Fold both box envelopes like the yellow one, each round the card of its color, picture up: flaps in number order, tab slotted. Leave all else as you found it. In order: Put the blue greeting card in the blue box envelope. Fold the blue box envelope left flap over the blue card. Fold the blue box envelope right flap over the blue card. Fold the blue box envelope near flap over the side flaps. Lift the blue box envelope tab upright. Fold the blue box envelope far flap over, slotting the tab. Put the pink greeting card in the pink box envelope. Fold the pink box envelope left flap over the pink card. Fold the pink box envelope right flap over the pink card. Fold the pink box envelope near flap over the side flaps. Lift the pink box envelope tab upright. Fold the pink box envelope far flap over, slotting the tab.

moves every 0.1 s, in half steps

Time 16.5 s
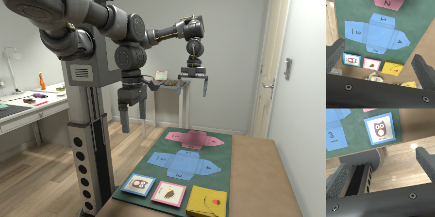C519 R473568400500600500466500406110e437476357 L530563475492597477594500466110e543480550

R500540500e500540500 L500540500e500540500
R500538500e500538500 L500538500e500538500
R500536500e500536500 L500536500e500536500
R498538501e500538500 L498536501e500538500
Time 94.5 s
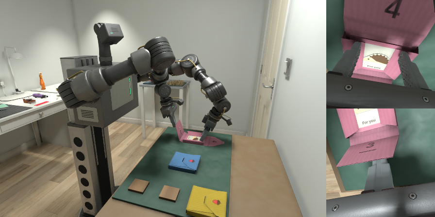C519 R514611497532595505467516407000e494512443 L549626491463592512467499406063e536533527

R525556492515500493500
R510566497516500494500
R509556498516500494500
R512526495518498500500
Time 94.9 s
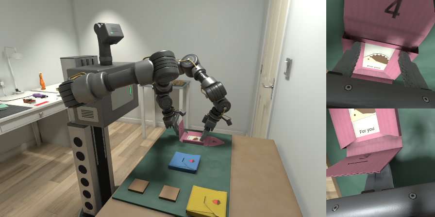C519 R518623496536592516469528409000e498525435 L549626491463592513467499406063e536533527

R522494492524496506500
R532482489526492512500
R540486485527490517500
R537498488527488519500
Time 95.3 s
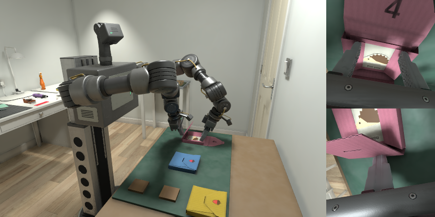C519 R523621494528590534470542414000e496531416 L549626491463592513467500406063e536533527

R528508490524486522500
R516512494514490514500
R510512497
R504512499
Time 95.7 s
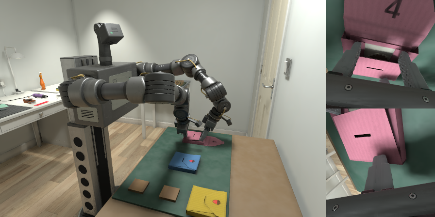C519 R526623493516588546471548417000e494538408 L549626491463592513467500406063e536533527

R504510499e501496504 L501510502
R504512499e502500506 L501502502
R504516499 L501494502500500497460
L504486499499500493460
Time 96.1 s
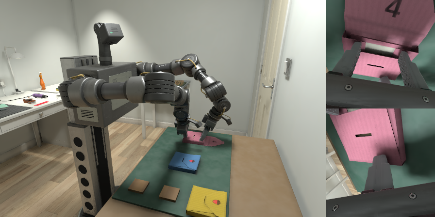C519 R526624493516587546471549418000e494538408 L549625491464592513467500406062e537532528

L516478494495500488460
L550474485491498479460
L579474473490500472460
L594480469489500468500e495496491
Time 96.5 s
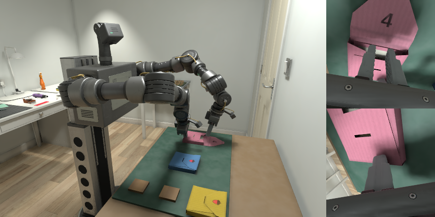C519 R527624493516587546471549418000e494538408 L558619488478597507467500406011e536527530

L591490468490500466500e499508496
L573498475491500471500e500506497
L553500482493500480500
L531502490495500488500
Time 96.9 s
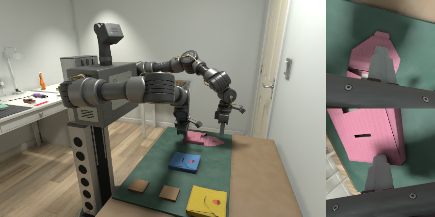C519 R527624493516587546471549418000e494538408 L574618483498600501467500406000e536528528

hold
hold
hold
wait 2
L503504500
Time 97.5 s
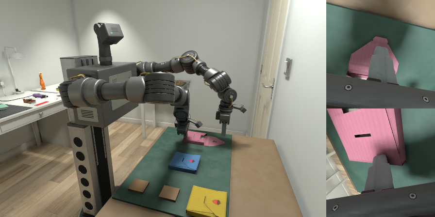C519 R527624493516587546471549418000e494538408 L575618482501600500467500406000e536528529

hold
hold
hold
L522516495
